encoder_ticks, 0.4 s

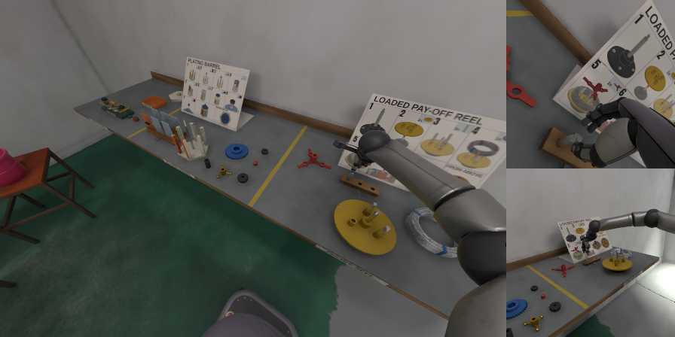R joints 103 18 69 62 74 63 -113, 676 -62 88, 1 0 -100, 97 -26 1, 24, tips 13 21 104, 20 57 105, 5 57 105, -8 34 55. Torso joints 717. Base. Head 32 48. Camera 119 40 548, 57 35 -74, 52 -85 0
3216,2249,2836,2758,2891,2762,765,24,13,21,104,20,57,105,5,57,105,-8,34,55,717,0,0,2048,2407,2593

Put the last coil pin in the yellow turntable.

3198,2251,2829,2758,2883,2744,776,24,12,21,104,20,57,105,5,57,105,-8,33,56,717,0,0,2048,2407,2593
